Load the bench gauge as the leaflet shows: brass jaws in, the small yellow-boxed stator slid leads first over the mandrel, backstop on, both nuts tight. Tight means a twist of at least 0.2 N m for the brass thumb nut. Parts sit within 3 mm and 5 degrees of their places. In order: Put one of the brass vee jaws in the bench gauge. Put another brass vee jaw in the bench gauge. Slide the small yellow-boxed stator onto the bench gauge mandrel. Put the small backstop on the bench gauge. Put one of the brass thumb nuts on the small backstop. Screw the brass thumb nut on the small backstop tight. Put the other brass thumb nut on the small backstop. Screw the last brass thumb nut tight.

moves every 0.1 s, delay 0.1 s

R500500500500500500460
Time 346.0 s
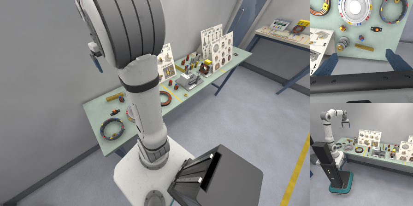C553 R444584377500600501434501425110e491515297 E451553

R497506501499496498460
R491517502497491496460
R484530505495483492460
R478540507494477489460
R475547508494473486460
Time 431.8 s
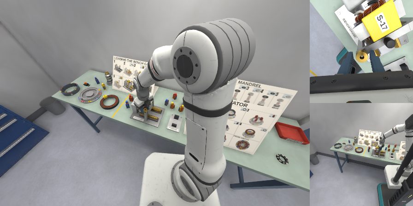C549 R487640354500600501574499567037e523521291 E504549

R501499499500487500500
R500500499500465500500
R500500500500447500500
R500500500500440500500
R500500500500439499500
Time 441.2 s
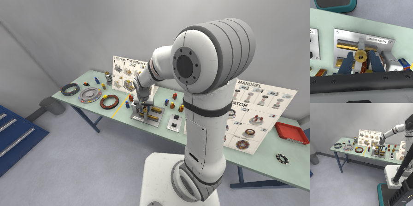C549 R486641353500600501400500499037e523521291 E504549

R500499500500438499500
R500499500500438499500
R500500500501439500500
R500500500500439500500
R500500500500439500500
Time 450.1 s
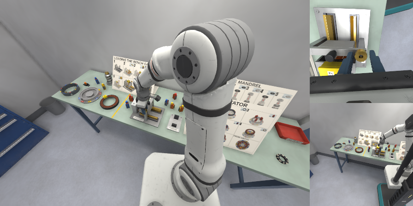C549 R486641353500600501485501401037e523521292 E504549

hold
hold
R500499500500500500463
hold
hold
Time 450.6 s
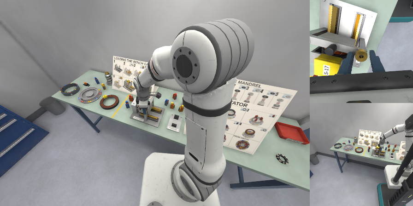C549 R486641353500600501500501400035e523522292 E504549

hold
hold
hold
R500500500500512500500
R500500500500532500500
R500500499500548500500
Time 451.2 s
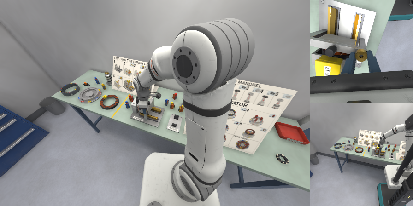C549 R486641354500600501490501401026e523521292 E504549

R500500499500555500500
R500500499500556501500
R500500499500556501500
R500500499500555501500
R500501499499555501500
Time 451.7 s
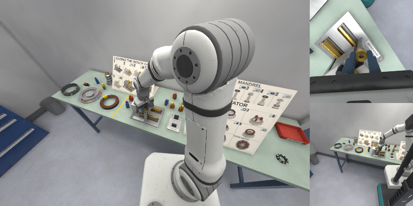C550 R487641354500600502414501450026e523521291 E504549

R500501499499556501500
R499501499500556501500
R499501498500556501500
R499501499500556501500
R499501499500545501500
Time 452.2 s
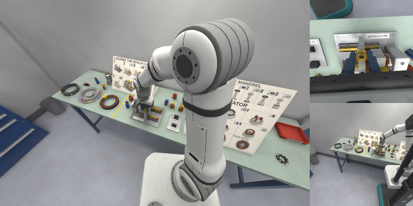C549 R487641353500600502409499541026e523521292 E504549

R499500500500525501500
R500500500500509501500
hold
hold
hold
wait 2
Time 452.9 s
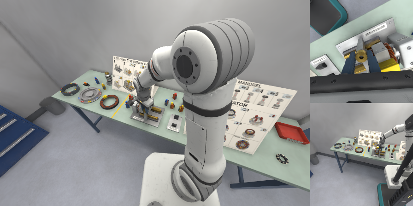C549 R487641353500600502426499567026e523521292 E504549

R500501500
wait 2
R500501500500511500500
R500501500500522500500
R500501500500529500500
R500501500500528501500
R500501500500519501500
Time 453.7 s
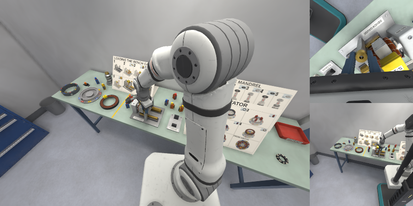C549 R487641353500600502447499585026e523521292 E504549

hold
hold
hold
R500500500500501500512
hold
hold
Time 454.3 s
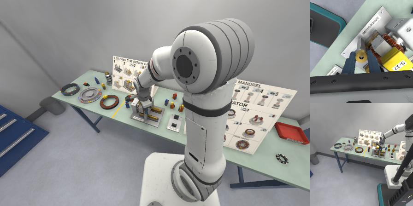C549 R487641353500600501457499590026e523521292 E504549

hold
hold
hold
R500497500
R500492500
R500483500
